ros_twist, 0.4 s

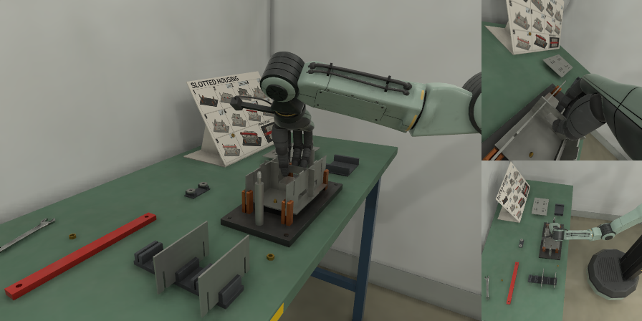R 727 -54 104, 2 -6 -100, 6 -100 6, 14, tips 19 40 148, 27 74 150, 5 72 150, -16 73 145. Base. Camera 494 685 390, 41 -85 -33, -90 -43 -2

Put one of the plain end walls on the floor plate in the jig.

twist: {linear: {x: 0.000, y: 0.000, z: 0.082}, angular: {x: 0.00, y: 0.00, z: 0.00}}
gripper: {position: 0.014}
thumb: {thumb_x: 0.000, thumb_y: 0.000, thumb_z: 0.000}
index: {index_x: -0.002, index_y: -0.003, index_z: 0.000}
middle: {middle_x: 0.000, middle_y: 0.000, middle_z: 0.000}
ring: {ring_x: 0.000, ring_y: 0.000, ring_z: 0.000}
cmd_vel: {linear: {x: 0.000, y: 0.000}, angular: {z: 0.000}}
